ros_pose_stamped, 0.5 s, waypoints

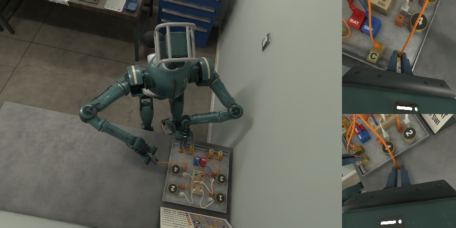R 497 -172 945, 39 42 -82, 74 -68 0, 11. L 428 32 858, 58 -11 -81, -19 -98 0, 11. Base. Camera 727 -292 2203, -37 20 -91, 23 96 12
right_pose: {position: {x: 0.4974, y: -0.1721, z: 0.9450}, orientation: {x: -0.873, y: -0.383, z: -0.276, w: 0.121}}
right_gripper: {position: 0.0106}
left_pose: {position: {x: 0.4279, y: 0.0324, z: 0.8584}, orientation: {x: 0.947, y: -0.089, z: 0.309, w: 0.030}}
left_gripper: {position: 0.0108}
base: {forward: 0.0000, left: 0.0000, turn_left: 0.000}

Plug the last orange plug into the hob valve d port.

right_pose: {position: {x: 0.4976, y: -0.1721, z: 0.9452}, orientation: {x: -0.873, y: -0.383, z: -0.276, w: 0.121}}
right_gripper: {position: 0.0000}
left_pose: {position: {x: 0.4278, y: 0.0324, z: 0.8497}, orientation: {x: 0.947, y: -0.089, z: 0.308, w: 0.030}}
left_gripper: {position: 0.0000}
base: {forward: -0.0001, left: -0.0002, turn_left: 0.000}
